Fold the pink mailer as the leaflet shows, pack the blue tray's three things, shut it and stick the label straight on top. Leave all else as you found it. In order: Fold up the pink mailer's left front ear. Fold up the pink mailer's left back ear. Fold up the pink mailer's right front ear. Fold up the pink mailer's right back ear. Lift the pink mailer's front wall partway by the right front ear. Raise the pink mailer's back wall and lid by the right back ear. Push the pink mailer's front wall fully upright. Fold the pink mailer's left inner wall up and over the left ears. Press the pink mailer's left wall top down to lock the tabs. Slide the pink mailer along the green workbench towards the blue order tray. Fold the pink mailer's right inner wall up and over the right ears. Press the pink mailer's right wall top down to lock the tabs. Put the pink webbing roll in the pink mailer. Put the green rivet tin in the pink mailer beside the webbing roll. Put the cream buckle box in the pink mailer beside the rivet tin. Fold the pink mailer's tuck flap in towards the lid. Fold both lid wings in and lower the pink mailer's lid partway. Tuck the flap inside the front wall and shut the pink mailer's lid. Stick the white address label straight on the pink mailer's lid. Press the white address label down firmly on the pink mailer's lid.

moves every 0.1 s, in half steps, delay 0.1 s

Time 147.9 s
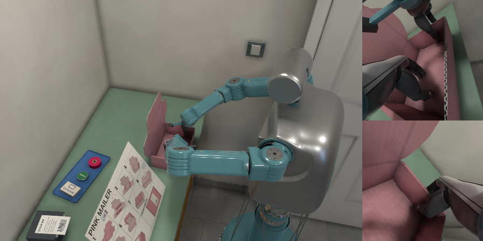C543 R511808558499600498502502600006t514533623i521556626m501552624e570748573 L494811520500600501541501409045t515483624i521423625m505423625e504722438

R495500498493500499500t500498500i500501500 Lm499500500
R491488500484500499500t500495500i500506499m499507499
R492460502478500500500t500494501i500509499m500513500e505474527
R493430504473500500500t501497501i500509499m501513500e505452540
R493412508471502501500t501500501i500505500m502507501e504432547 Lt503498501i500502500
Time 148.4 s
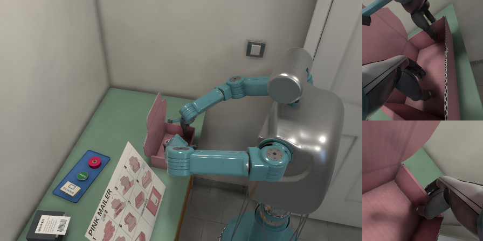C543 R510804558500599488502512599018t514528623i521562625m501560624e571746576 L494811520500600501541500409045t515483624i521423625m504423625e504722438

R492412506469504500500i501500500m503501501e505434540
R492440493475504499500t500501500e504460521
R494478479482504500500
R493516472m500499500 Lt503498500
R492542475 Li499502500
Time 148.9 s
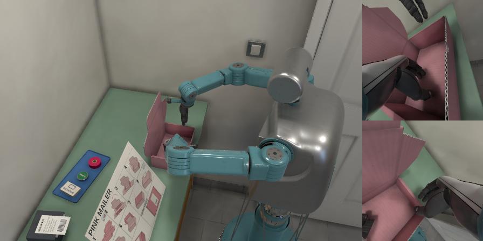C543 R508786555498594466504534594023t515528624i521566625m504566625e572734583 L494811520500600500541500409045t515483625i521423625m504423625e504722438

R494542483
R497532495
R498528501
R499532498m500505502
R499530498497500499500m500507504 Li500503500
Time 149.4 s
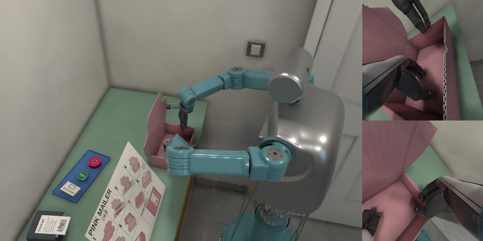C543 R507793552498594465505535594019t515528624i521564625m504560622e571737580 L494811520500600500541500409045t515483624i521423625m504423625e504722438

Ri500503501m500509505 Lt504498500
Ri500504502m500511506
Ri499505502m500513507
Ri499506502m501514507 Lt504498501
Ri499506501m501516507 Li499504500
R498526496i500507501m501517507 Lt504502501i499501500m500497500
R498512496m501518507 Lt504509501i500493500m500491500
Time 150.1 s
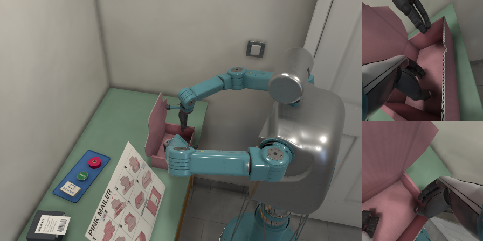C543 R508793552498594466505534594018t515528624i521563625m504559623e571738580 L494811520500600500541500409044t515482624i521423626m504423625e504722438

R499498498i500507501m501519507 L500520496t505517500i500485500m500486500
R498486501m500518506 L500482496t505526499i500476499m501483500
R503474505498496501500i500498500m500515504 L502438495t504531498i500476498m501487500
R528468511503482501500i500496499m500508501 L501400497503496501500t498513498i500488498e502426481
R553466516510466502500m499494497e532466553 L505394493500492500500t496500500i501500500m500497500
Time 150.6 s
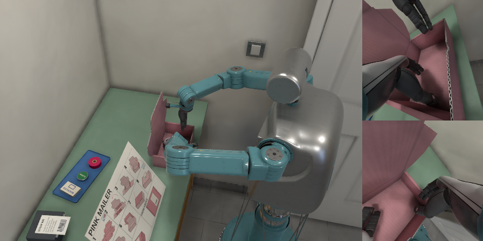C543 R508788552499594465502535594030t515528624i521568626m505579630e572736583 L494802520500600500541500409094t520509624i521398624m504403625e504713435

R565468518514456502500m499488496e538454561 L511396486500482500500t496495501i500504501
R563472517513458500500m500489496e538462552 L512400476500468500500t498496501i500504501
R540484509508474498500 L519408466500456500500
R515494503m500497499 L524412459500448500500
L525416456501444502500
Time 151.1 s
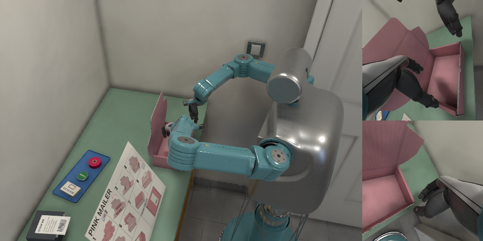C543 R522782556507597475474526593023t515528624i521566625m504567625e579728594 L497777515499600501560501420089t516506624i521401625m504402625e506700428

L525418456499442503500e521442492
L527418457498442501500e523440502
L527418457498442501500e527438504
L526420455500442500500
L525418456500440500500
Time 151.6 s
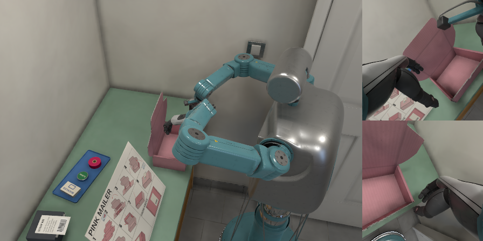C543 R522782556507597475474526593022t515528624i521566625m504565625e579728594 L505753502497600501594503466088t516505624i521402625m504402625e513682424

L527418457498440501500
L525424460498446501500
L516452474498466501500e525464505
hold
hold
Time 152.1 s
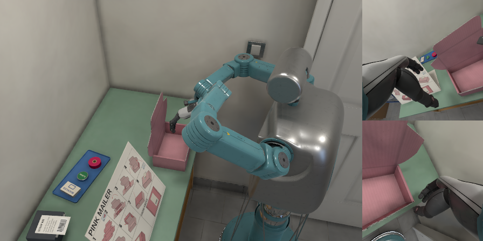C543 R522782556507597475474526593022t515528624i521566625m504565625e579728594 L510736492496600500600504507088t516505624i521402625m504402625e519673425

hold
hold
hold
R501500497
hold
hold
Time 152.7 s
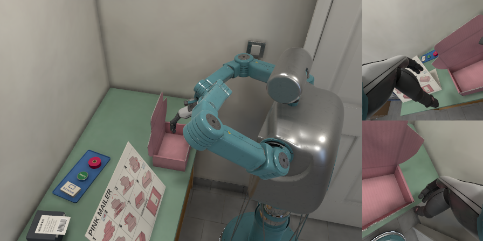C543 R522782556507597475474526593022t515528624i521566625m504565625e579728594 L510736492496600500600504508088t516505624i521402625m504402625e520672425

hold
B500503497
B499510489
B499520477
B499531465
R499500498 B498540455
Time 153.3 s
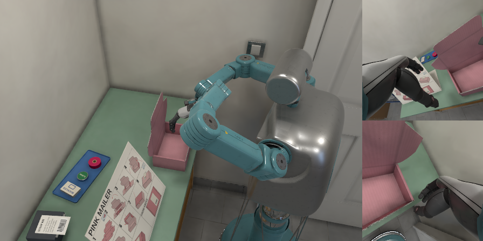C543 R523782556506597475477526594022t515528624i521566625m504565625e581728591 L509736493496600499600504504088t516505624i521402625m504402625e516672425

B498548446
B498555438
B499560432
B499564428
B499565426
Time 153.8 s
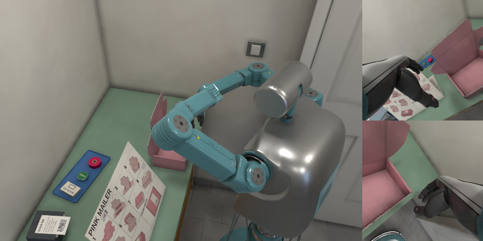C543 R529782550501597474498526597022t515528624i521566625m504565625e594728573 L502736492496600500598504483088t516505624i521402625m504402625e494672424

B499565426
B499563429
B499559433
B499554439
B499547446
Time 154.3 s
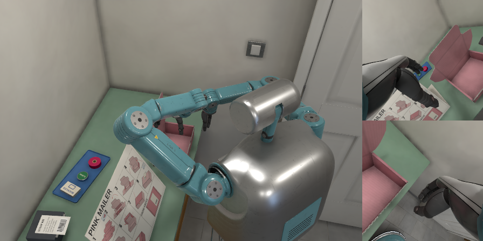C543 R535782541493597475527526593022t515528624i521566625m504565625e603728541 L491736493497600502589504454088t516505624i521402625m504402625e462672432

B499539455
B499530466
B499520478
B499509489
hold
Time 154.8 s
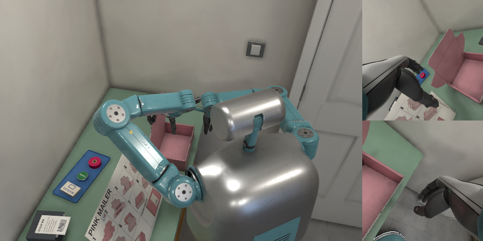C543 R536782536490597476539526588022t515528624i521566625m504565625e604728529 L486736495497600502582504442088t516505624i521402625m504402625e451672438

hold
hold
L498500499
hold
hold
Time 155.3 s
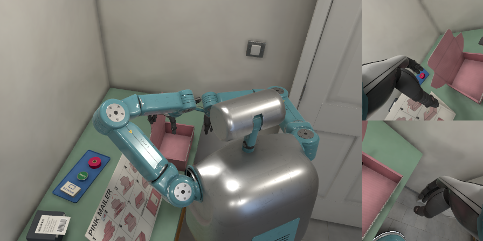C543 R537782537490597476539526588022t515528624i521566625m504565625e605728529 L487736496497600502582504442088t516505624i521402625m504402625e451672438

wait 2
R500502496498496499500
R501502492494492499500
R501504487490488498500e507512499
R501506483487484499500e505516498
R502506479483478499500e508518497
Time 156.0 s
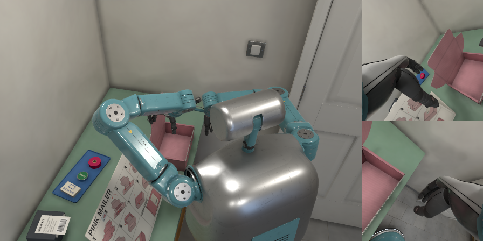C543 R537782535492596472535529589022t515528624i521566625m504565625e605729529 L487736495497600502581504442088t516505624i521402625m504402625e451672438

R504506476481472498500e510520498
R506506472478468499500e512524497
R507504468478464501500e515528496
R508502466474458504500e516530494
R510504465473454506500e518532493
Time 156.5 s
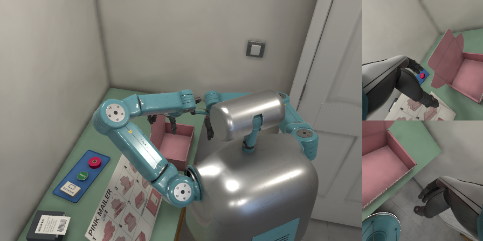C543 R538783527502589455511545589022t515528624i521566625m504565625e608735528 L487736496497600502581504442088t516505624i521402625m504402625e451672438

R513502469473452508500e519534491
R516498468473448512500e523536488
R520496469473444517500e523538486
R523496471474442519500e526538485
R525496476477440523500e527538483
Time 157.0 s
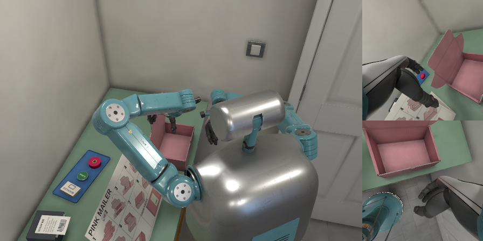C543 R543783518520577440467564570022t515528624i521566625m504565625e613744526 L487736495497600502581504442088t516505624i521402625m504402625e451672438

R528494480479438528500e528538480
R533494484481438533500e531538478
R534494486484438537500e532538477
R536496492489438541500e533536475
R538498497495440543500e533534473
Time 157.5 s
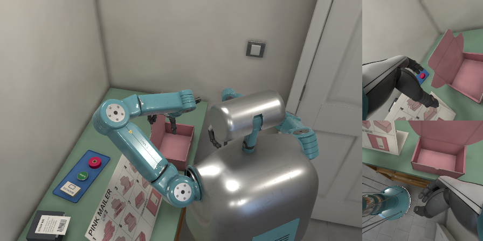C543 R553781513535575443418554521022t515528624i521566625m504565625e623757519 L487736495497600502581504442088t516505624i521402625m504402625e451672438

R539498499497442547500e534532471
R540500502501444548500e534530471
R540502504505448550500e535526469
R541502507509450550500e535524469
R540502508513454551500e535520469
